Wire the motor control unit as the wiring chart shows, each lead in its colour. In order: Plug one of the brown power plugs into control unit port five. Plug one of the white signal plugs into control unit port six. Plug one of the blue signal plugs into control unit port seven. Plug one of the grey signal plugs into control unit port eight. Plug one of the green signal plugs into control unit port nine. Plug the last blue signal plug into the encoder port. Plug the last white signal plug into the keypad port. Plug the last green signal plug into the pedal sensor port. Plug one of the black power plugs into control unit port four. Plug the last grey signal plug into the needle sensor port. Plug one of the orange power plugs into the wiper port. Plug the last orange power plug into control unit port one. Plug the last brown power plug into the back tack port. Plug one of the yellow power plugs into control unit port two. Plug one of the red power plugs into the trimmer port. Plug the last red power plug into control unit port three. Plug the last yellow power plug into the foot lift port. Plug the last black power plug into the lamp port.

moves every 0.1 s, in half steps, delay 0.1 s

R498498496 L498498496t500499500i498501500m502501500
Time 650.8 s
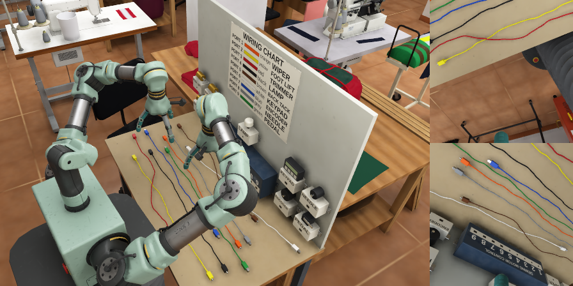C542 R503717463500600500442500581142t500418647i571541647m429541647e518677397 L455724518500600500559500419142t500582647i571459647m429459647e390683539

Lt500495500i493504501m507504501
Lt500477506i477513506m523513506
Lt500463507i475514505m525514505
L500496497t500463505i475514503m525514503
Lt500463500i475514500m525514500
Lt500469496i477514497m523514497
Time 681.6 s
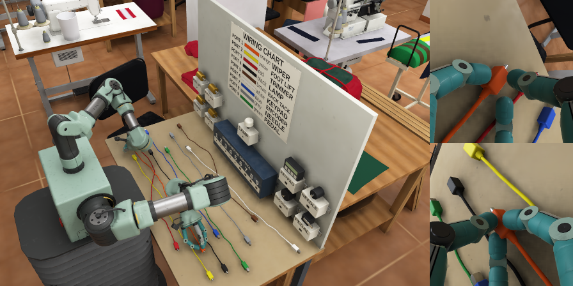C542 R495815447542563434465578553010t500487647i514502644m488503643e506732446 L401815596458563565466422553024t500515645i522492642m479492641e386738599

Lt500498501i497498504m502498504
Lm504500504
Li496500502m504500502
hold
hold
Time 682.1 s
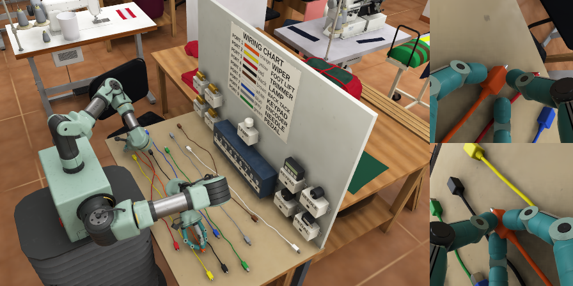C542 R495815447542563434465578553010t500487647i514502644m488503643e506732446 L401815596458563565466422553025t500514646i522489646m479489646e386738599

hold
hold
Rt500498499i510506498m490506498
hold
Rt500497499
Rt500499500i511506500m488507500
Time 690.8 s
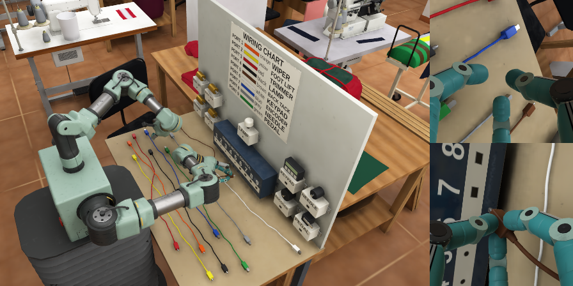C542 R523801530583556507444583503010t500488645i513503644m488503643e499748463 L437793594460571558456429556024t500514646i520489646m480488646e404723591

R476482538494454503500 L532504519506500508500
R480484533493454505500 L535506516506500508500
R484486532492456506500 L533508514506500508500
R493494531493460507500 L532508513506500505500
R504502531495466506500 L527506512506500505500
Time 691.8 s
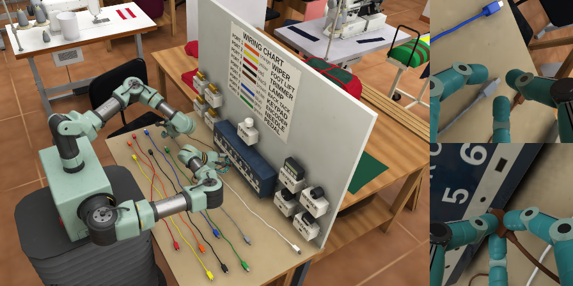C542 R521802544569562538445579471010t500488645i513503644m488503643e502747457 L448796601454563563463422551024t500514646i520489646m480488646e415728586

hold
hold
R500498497
R501498499
R509498502499500499500
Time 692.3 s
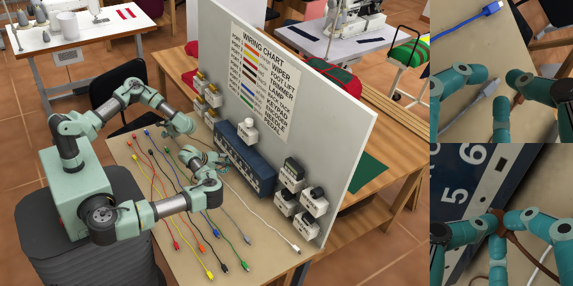C542 R522802545569562538445579471010t500488645i513503644m488503643e502748457 L448796601454563563463422551024t500514646i520489646m480488646e416728586

R514496505497500497500
R516496506
R514496505497500497500
R512498505
R510498504
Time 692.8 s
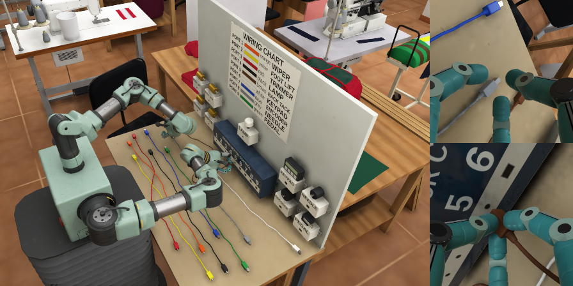C542 R525802546570561537447579470010t500488645i513503644m488503643e501748458 L448796601454563563463422551024t500514646i520489646m480488646e416728586

R510498504
R510496504
hold
hold
R506498500
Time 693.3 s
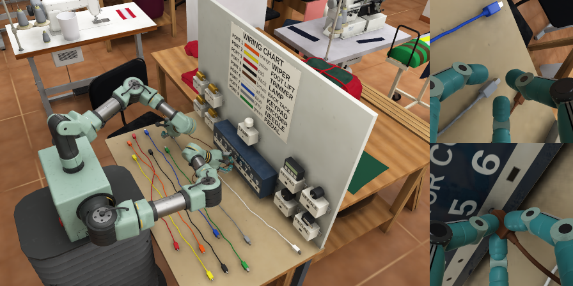C542 R526802547570561537447579469010t500489644i513504644m487504643e501748459 L448796601454563563463422551024t500514646i520489646m480488646e416728586

hold
hold
Rt500502503
Rt500503505
Rt500507503
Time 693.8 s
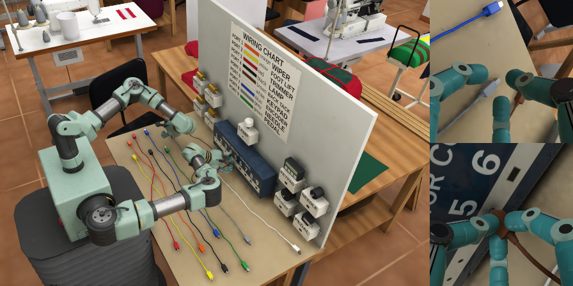C542 R526802547570561537447579469009t500489646i513505644m487504643e501748459 L448796601454563563463422551024t500514646i520489646m480488646e416728585

Rt500504503
Ri475493485m524494485
Rt500500499i475492484m524492484
hold
hold
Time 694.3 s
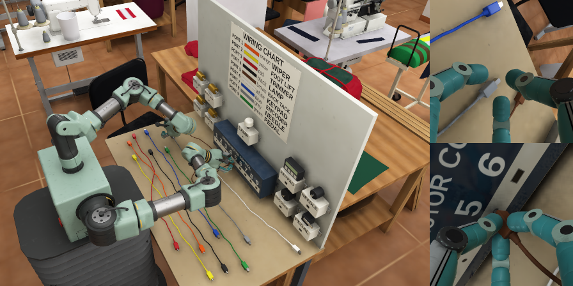C542 R526801547570561537447580470009t500492649i513507644m487506644e501747459 L448796601454563563463422551024t500514646i520489646m480488646e416728585

hold
Rt500498497
Rt500496496
Rt500496495
Ri475494485m524494485
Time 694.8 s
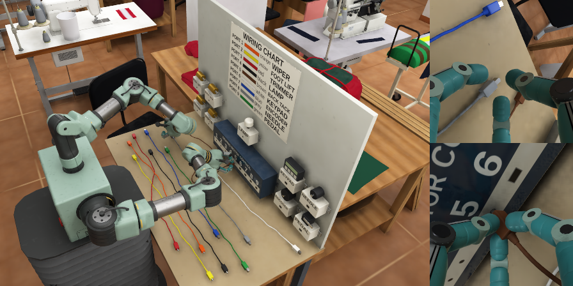C542 R526802547570561537447579470010t500489645i513506643m487504643e501748459 L448796601454563563463422551024t500514646i520489646m480488646e416728585

Rt500501501m524495486
Rt500502503m524496486
R507494495500502503500
R511494497
R517496499t500503502
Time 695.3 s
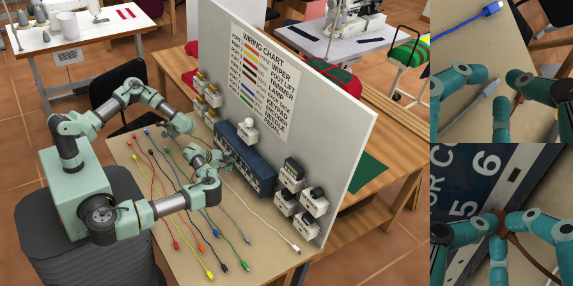C542 R526802547569562537446579470010t500489646i513505643m487504643e501748459 L448796601454563563463422551024t500514646i520489646m480488646e416728586

R518498501t500504502
Rt500504502
Rm524494485
Rt500502500i475492485
Rt500500499m525492485
hold
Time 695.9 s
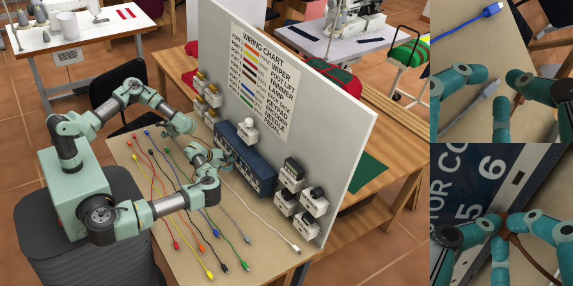C542 R527801548569562537446578470009t500492648i512507644m487506643e501747459 L448796601454563563463422550024t500514646i520489646m480488646e416728585

hold
R515504498501500496500
R518504498503500494500t500499499
R521506498t500498499
R524504500501502496500t500497499
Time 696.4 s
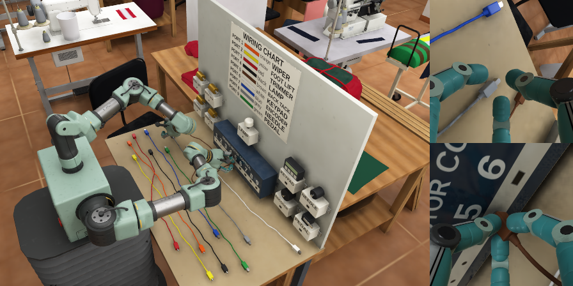C542 R527801548569561538447579470009t500491647i512507644m487506643e501747459 L448796601454563563463422551024t500514646i520489646m480488646e416728585

R528502502t500497500
R524500503
R524500500t500500501
hold
R517500499
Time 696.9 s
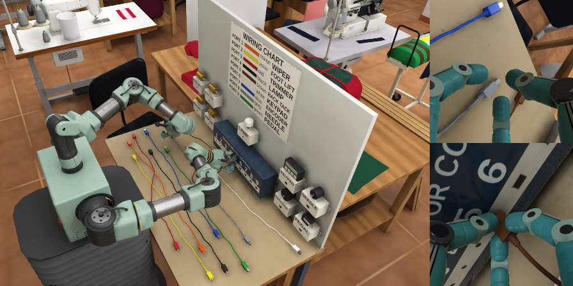C542 R528801548570561538447579470011t500488646i512506643m487505643e501748459 L448796601454563563463422550024t500514646i520489646m480488646e416729585

R510500498
R506500500
R501500499
hold
R503498500
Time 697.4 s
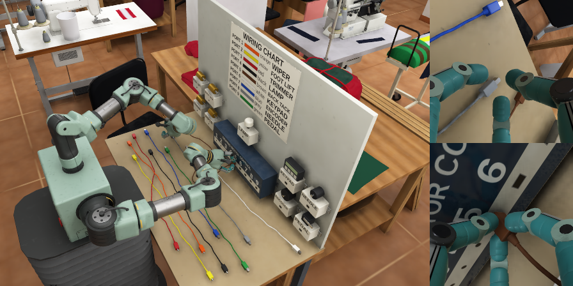C542 R528801548570560538447580470011t500488647i512505643m487505643e501748459 L448796601454563563463422551024t500514646i520489646m480488646e416729585

Rt500503500
Rt500505499
Rt500508498
Rt500509497
Rt500499498i508505498m491505498
Rt500494498i510505498m490505498
Rt500490498i510505498m490504498
Rt500487500i512506499m488506499
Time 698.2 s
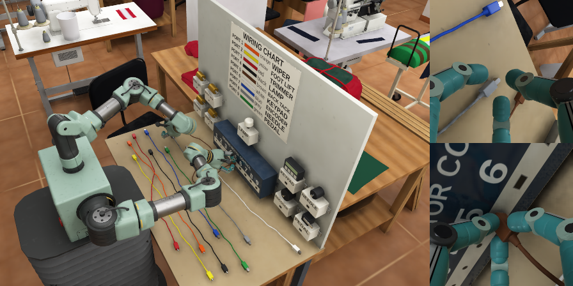C542 R528801548571560537448580471016t500488646i516508641m483507641e501748459 L448796601454563563463422551024t500514646i520489646m480488646e416728586

Rt500486503i504502501m496502501
Rt500488506i500500501m500501501
Rt500492508i497498502m503499502
hold
hold
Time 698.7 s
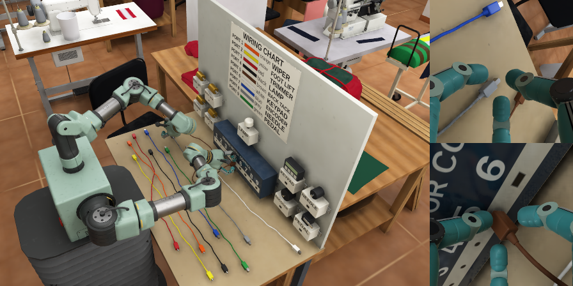C542 R528802548571560538448580470031t500482646i523511642m476511642e501748459 L448796601454563563463422551024t500514646i520489646m480488646e416728586

Rm501499500
hold
hold
R491488492 L520496496e511516494
R477472481 L542496493497500500500e528518482
R465440465500504500500 L572496487496498499500e555516461
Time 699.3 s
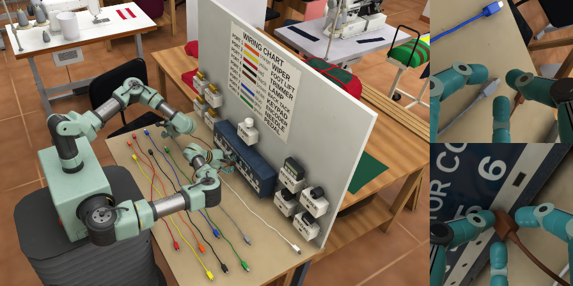C542 R527801548571560538448580471028t500483649i522510643m477510643e501748459 L449796601454563563463422551024t500514646i520489646m480488646e416729585

R463418449500506500500t500494502 L588494481494496497500
R480404433500512500500i499500502m501501502 L601494473494496497500
R498406419500516500500i498501503m502501503 L602498466
R509420405500520500500 L596506452
R504438392500524500500m502501502 L587514439
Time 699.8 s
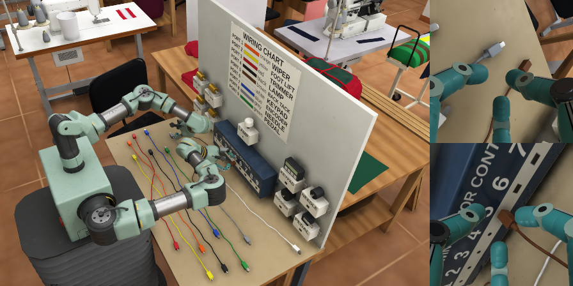C542 R523787538573560534446580474034t500474652i522511645m478511644e504738453 L467796597453566559461425553024t500514646i520489646m480488646e429732575

R498454381501526501500i499500501 L572522422503502500500
R494464377499526501500 L560528414506504500500
R492468379499526501500 L546536415507506501500
R491472389499526501500 L534544428507506501500
R492474405499524501500 L514546458
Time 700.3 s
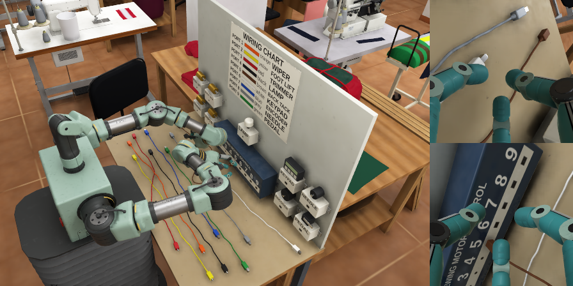C542 R523777514577560522442580483033t500474652i520511646m480512646e508726440 L483801583453564561462423552024t500514646i520489646m480488646e444740557

R494480427499520501500 L498544487
R495486455499514501500 L490528505
hold
L494502503
hold
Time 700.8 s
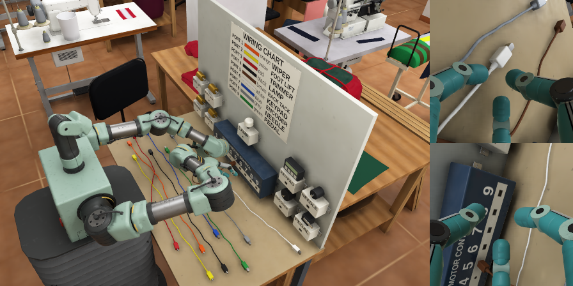C542 R522774500578561512440579491033t500474652i520511646m480512646e507718433 L484809578454563563463422551024t500514646i520489646m480488646e446746552

hold
hold
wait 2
R496498502 L494496500
hold
L494496500
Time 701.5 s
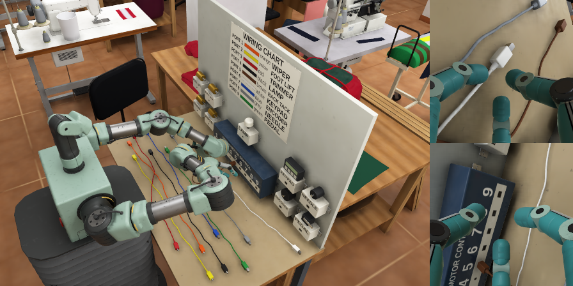C542 R522773500578561511440579491033t500474652i520511646m480512646e507718433 L484809578454563563463422551024t500514646i520489646m480488646e446747553

hold
R497496500
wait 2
L489504509501496499500
L482512519501490499500
L474520531501488499500
R497498500 L472524534499490499500
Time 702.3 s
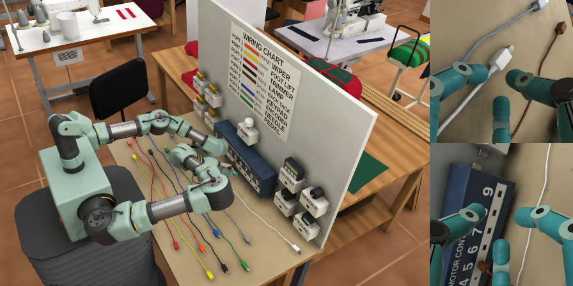C542 R522773500578561511440579491033t500474652i520511646m480512646e507718434 L483810580453563562462422550024t500514646i520489646m480488646e446747554

L471520531
L475516524500498500500
L481510518
L486506512
L490502507
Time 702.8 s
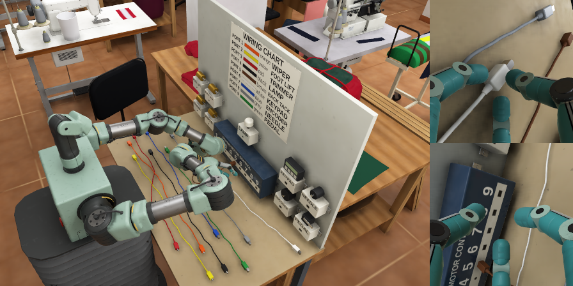C542 R522773500578561511440579491033t500474652i520511646m480512646e507718434 L478815586450563560459422548024t500514646i520489646m480488646e443750558

hold
hold
hold
Li492504500m509505500
Li481510491m519511490
Li479512488m521512488
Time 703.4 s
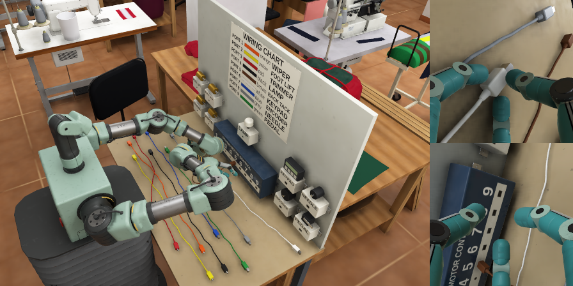C542 R522774500578561511440579491033t500474652i520511646m480512646e507718434 L478815587450563560460422548022t500514646i519489646m481489646e442750559

Li480511487m520511487
Li478507486m522507486
Li476503485m524503485
Li476502486m523502486
Lt500498500
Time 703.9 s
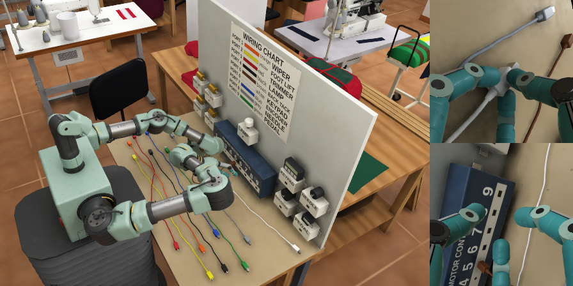C542 R522774500578561511440579491033t500474652i520511646m480512646e507718434 L478815587450563560460422548011t500514647i514498643m488499642e442750559

Lt500497500
Li477503486
hold
hold
R498494496 L502474491
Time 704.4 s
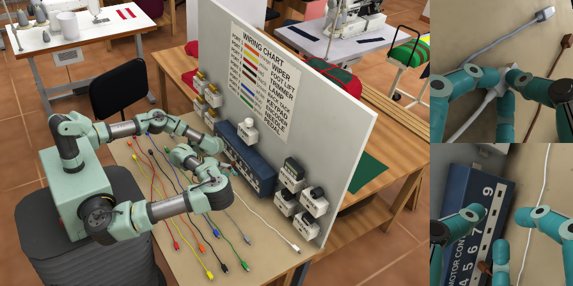C542 R522774500578561511440579491033t500474652i520511646m480512646e507718434 L478815587450563560460422548010t500513647i513497643m487498642e442750559

R501490490 L509452484500502500500
R502484483500502500500 L515434478502512510500
R503482479 L516434477504522520500
R505480477 L515444478505532530500
R506478476500502500500 L513456482506534532500
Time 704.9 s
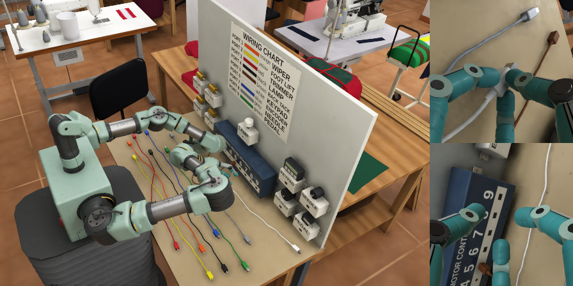C542 R523772498578561511440579491033t500474652i520511646m480512646e507716432 L480807584451560563466420549010t500513647i513497643m487498642e444745557

R505478477500502500500 L511466485506536532500
R505478477500504500500 L509470487507536531500
R505478477 L508472488507536531500
R505478477e499498483 L508474488507536531500e509494484
R503478476500502500500e500494473 L509474487506536532500e509488481
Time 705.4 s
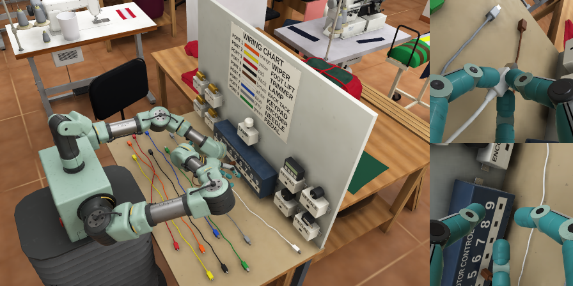C542 R525768493578561510439579492033t500474652i520511646m480512646e507714426 L483799582457546577498414551010t500513647i513497643m487498642e446742553

R503480476500502500500 L509474484506536532500e509486484
R503480476500502500500 L512476481506536532500
R505478477500502500500 L512474478507536531500
R505478477500504500500 L513476477507536531500e505490486
R505478477 L514478473505536530500e506488484
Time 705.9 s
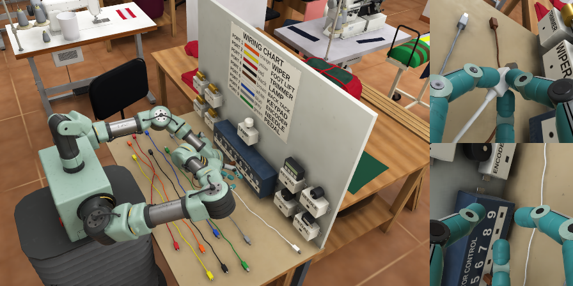C542 R526764488579561509439579493033t500474652i520511646m480512646e507711421 L486794579469534589531415543010t500513647i513497643m487498642e448738550

R505480477 L519478468504536531500e505490486
R505476477500502500500 L520476464504536531500e506488484
R505478477500502500500 L523476461507538531500e508486480
R505480477 L521478460507538531500
R505480477500504500500 L521480460507538531500
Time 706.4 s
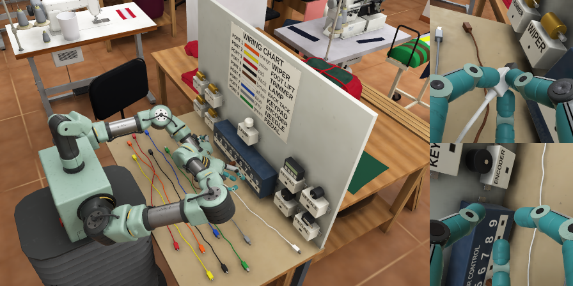C542 R528760483579562507439579494033t500474652i520511646m480512646e506709414 L492789572490525596561425526010t500513647i513497643m487498642e450733545

R503478479 L520480461507536531500e502494491
R503476479 L520482464507536531500e501496496
R503478479500502500500 L518484465507536531500e499498501
R505478477 L517484467507536531500e499494501
R505478477500504500500 L516486468507536531500e496494507
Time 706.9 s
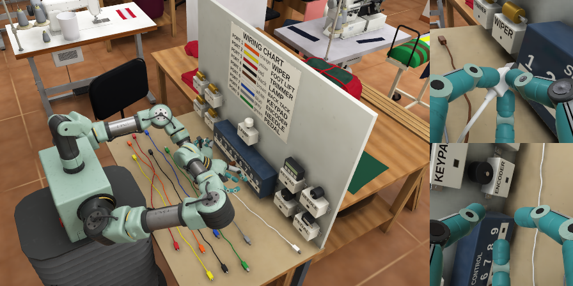C542 R529756478578562506439579495033t500474652i520511646m480512646e506708410 L497786565508520598579439506010t500513647i513497643m487498642e450731544

R505478477 L516486471507536531500
R503478479 L514488473507536531500e491502522
R503480479499502499500 L513488474507536531500e491502522
R503480479 L512488475507534531500e488504527
R504482481500502500500 L510488477505530527500e490510526
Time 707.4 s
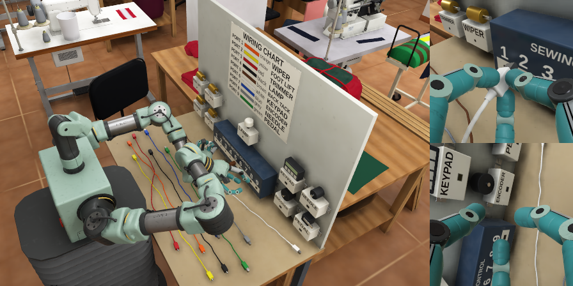C542 R531753473579562505438579497033t500474652i520511646m480512646e504707404 L501784558529520594589459481010t500513647i513497643m487498642e449729546

R502484483500502500500 L508490483505524521500
L504494490502516513500
hold
hold
L497498500
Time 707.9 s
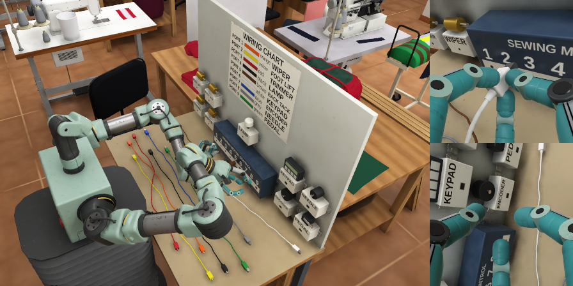C542 R532750470579562504438579497033t500474652i520511646m480512646e504706401 L504783555541522589590473465010t500513647i513497643m487498642e447729550

hold
hold
B500498500
B498490500
R497496500 B496478500
B494466500
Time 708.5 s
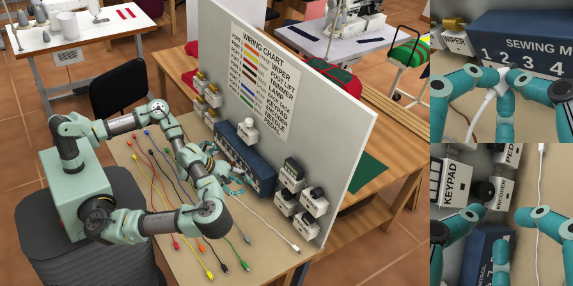C542 R533750469579561503439579496033t500474652i520511646m480512646e505706397 L505783553541523588590472465010t500513647i513497643m487498642e448729546

B492456500
B490448500
B489442501
B489438501
B489436500
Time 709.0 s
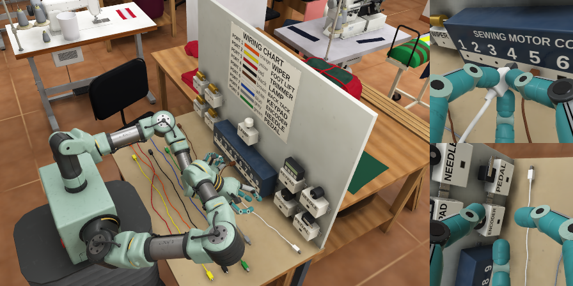C542 R541750444579562504439579497033t500474652i520511646m480512646e514706372 L513783529541522588590473465010t500513647i513497643m487498642e457729521

B488437500
B489440500
B490445500
B491453500
B493463500
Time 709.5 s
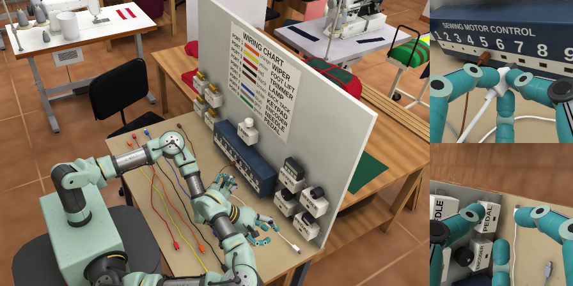C542 R552750417579562504438579497033t500474652i520511646m480512646e523706349 L523783502541522589590473465010t500513647i513497643m487498642e466729498

B495474500
B498485500
hold
hold
hold
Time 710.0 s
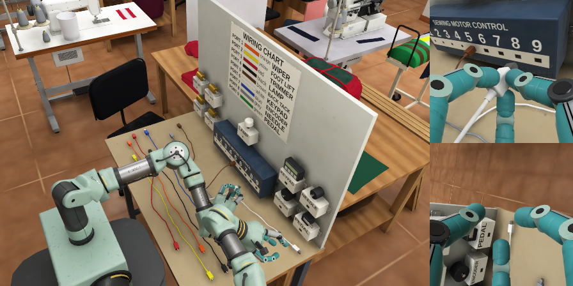C542 R556750407579562504438579497033t500474652i520511646m480512646e527706338 L527783491541522589590473466010t500513647i513497643m487498642e470730487

hold
hold
hold
hold
hold
